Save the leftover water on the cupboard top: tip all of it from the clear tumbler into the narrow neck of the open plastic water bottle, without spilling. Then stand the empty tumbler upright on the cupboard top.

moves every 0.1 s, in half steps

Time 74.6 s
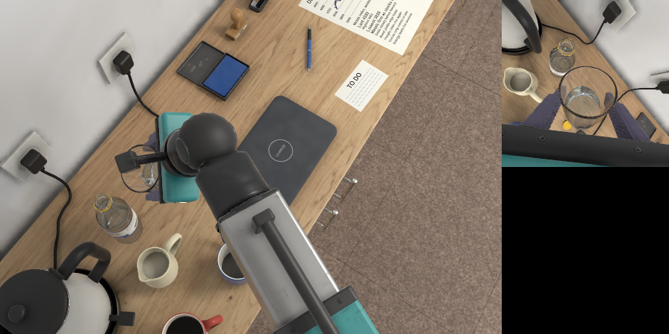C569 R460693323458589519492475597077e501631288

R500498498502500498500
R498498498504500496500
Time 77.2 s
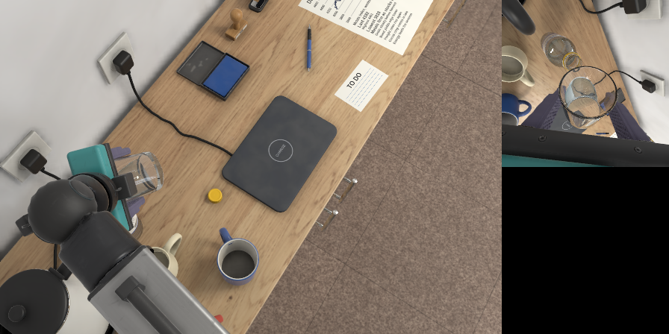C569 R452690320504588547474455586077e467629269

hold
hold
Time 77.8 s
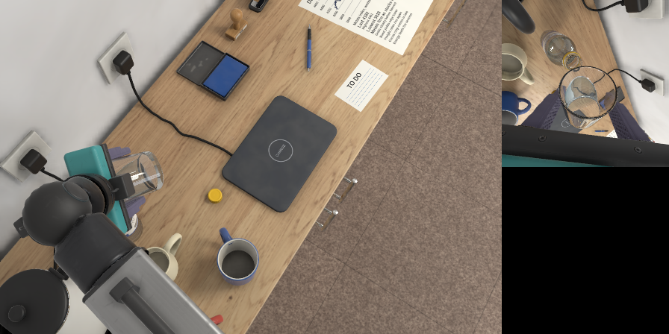C569 R452689320507587549473455585077e466629269

R500494500507500489500
R500496500507500489500
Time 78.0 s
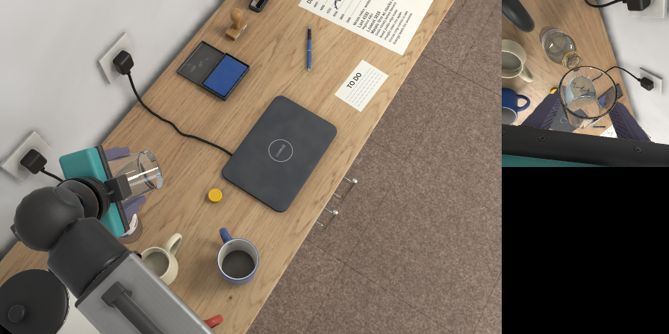C569 R452689320511585551471454584077e464629268

R500496500505500491500
R502494500505500493500
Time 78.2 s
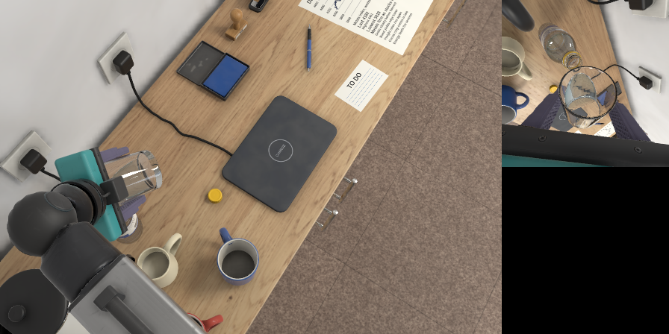C569 R452689320513584552470453583077e462630267

R500494500503500494500
R500494498503500494500
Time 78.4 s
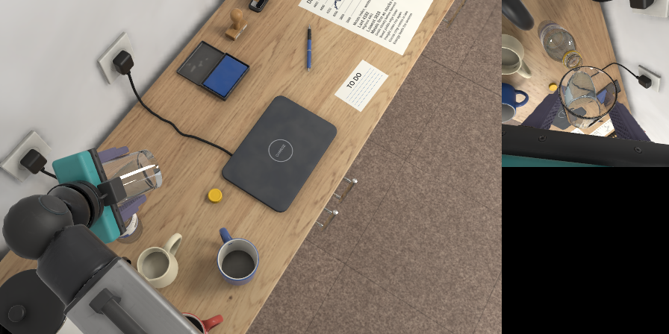C569 R452688320514583553469453582077e461630266

R500496498503500494500
R500496500503500494500
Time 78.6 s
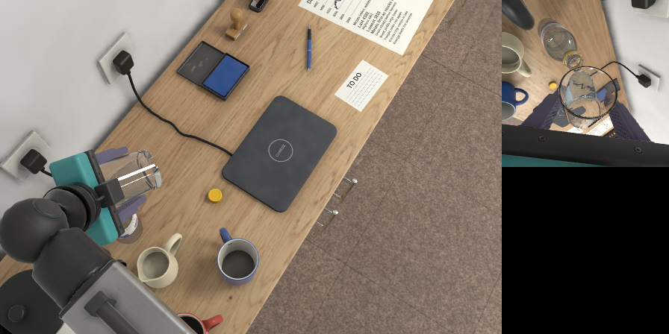C569 R452688320516582554468453582077e460631266

R500496500504500496500
R500496500
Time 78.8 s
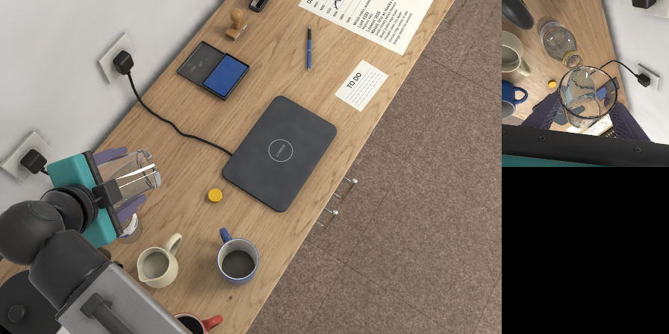C569 R452688320518582555467452581077e458631265

R500494500502500496500
R500494500504500496500
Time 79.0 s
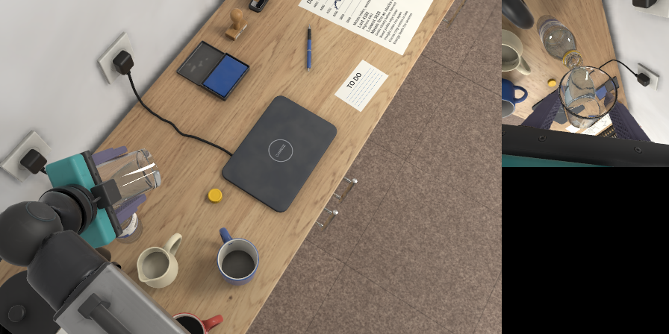C569 R452687320519581556466452581077e458631265

R500496500504500496500
R500496498502500496500
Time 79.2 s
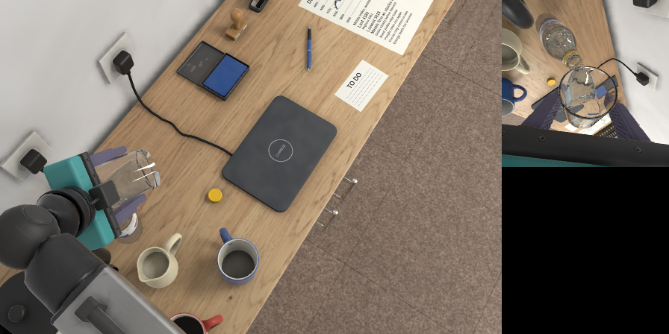C569 R452687320520580557465452580077e457632264

R500496498502500496500
R500496500504500496500
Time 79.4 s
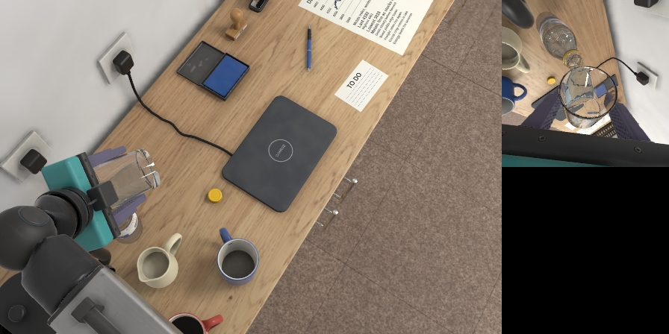C569 R452687320521579557465452580077e456632264

R500496500
R500496500502500496500
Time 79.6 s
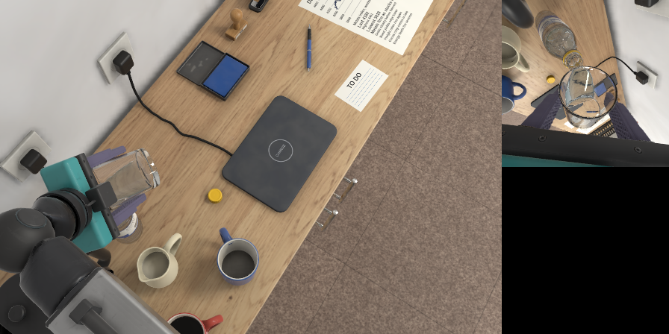C569 R452687320522578558464451580077e456632264

R500496500502500496500
R500496498504500496500
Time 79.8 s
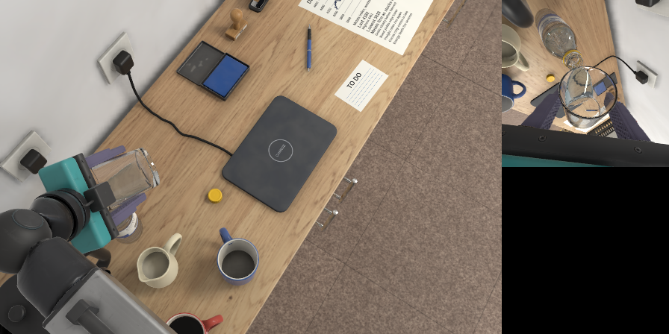C569 R452687320524578558463451579077e455632264

R500496498504500496500
R500496500504500496500
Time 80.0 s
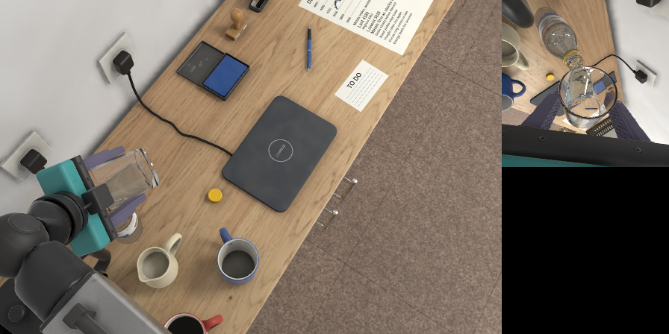C569 R452686320525576559463451579077e454633263

R500496500
R500496500502500496500
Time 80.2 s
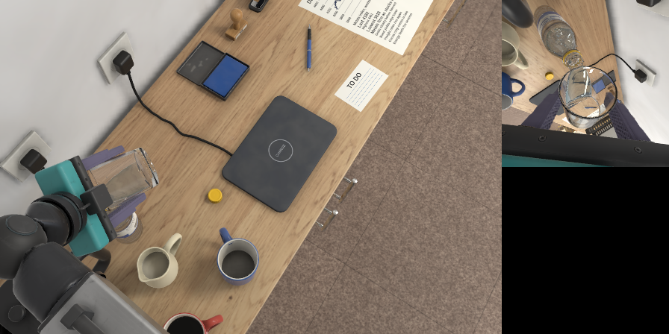C569 R452686320525576560462451578077e454633262

R500494500504500496500
R500496500504500496500
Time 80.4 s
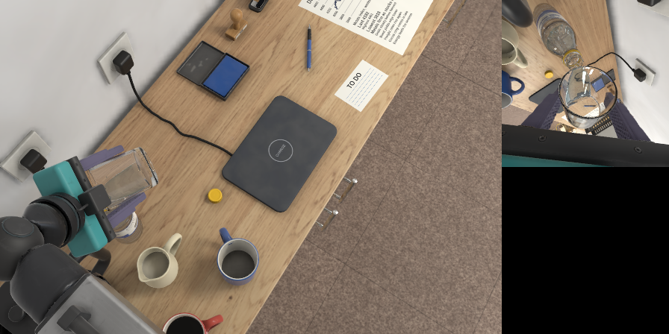C569 R452686320527575561461451578077e453633262

R500496498504500496500
R500496498501500494500
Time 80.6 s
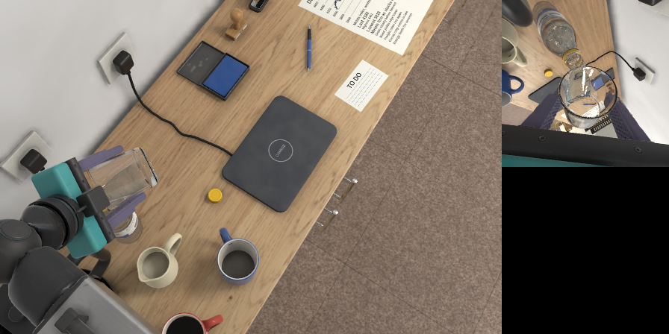C569 R452686320528574562461450577077e452634262

R500496498501500494500
R498496500504500496500
